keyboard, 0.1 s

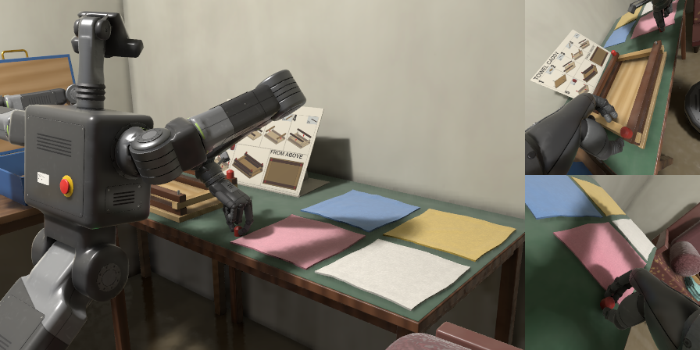R -81 568 1399, 0 100 0, 88 0 -47, 14, tips 15 30 124, 25 60 126, 6 59 125, -9 40 58, -21 39 53. L -486 445 1745, 0 100 0, -100 0 -9, 38, tips 15 -20 124, 24 -73 125, 6 -73 125, -10 -41 66, -21 -39 59. Base. Camera 1349, -1 29 96, 100 3 0

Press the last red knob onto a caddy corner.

R> r7 w1 x13 thumb -1 -1 1 middle 1 1 1 ring 0 1 -1
